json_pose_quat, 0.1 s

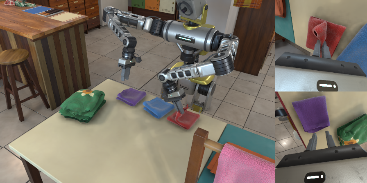R 377 -224 961, 26 1 -97, 96 6 26, 30. L 373 139 884, 3 54 -84, -6 -84 -54, 7. Base. Camera 1286 509 1659, -68 -48 -56, -58 81 1
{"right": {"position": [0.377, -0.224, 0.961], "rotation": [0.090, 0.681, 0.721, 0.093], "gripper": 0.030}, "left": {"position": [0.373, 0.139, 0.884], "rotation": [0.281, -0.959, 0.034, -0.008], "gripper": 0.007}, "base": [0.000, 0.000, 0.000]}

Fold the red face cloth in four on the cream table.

{"right": {"position": [0.377, -0.223, 0.961]}, "left": {"position": [0.372, 0.135, 0.877], "rotation": [0.299, -0.954, 0.034, -0.009], "gripper": 0.004}}
